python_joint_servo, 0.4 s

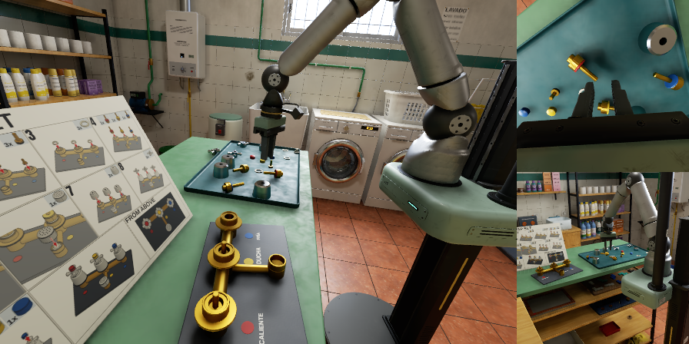R joints 10 29 2 110 -1 40 27, 516 -72 963, 0 0 -100, 57 82 0, 25. Torso joints 572. Base. Camera 578 654 1210, -5 -92 -39, -100 2 8
arm.servo_j([0.174, 0.512, 0.028, 1.924, -0.018, 0.703, 0.469])
arm.gripper.move(0.025)
torso.move(0.572)
base.move(0.000, 0.000, 0.000)

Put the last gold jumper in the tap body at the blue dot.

arm.servo_j([0.361, 0.538, 0.010, 1.920, -0.009, 0.682, 0.260])
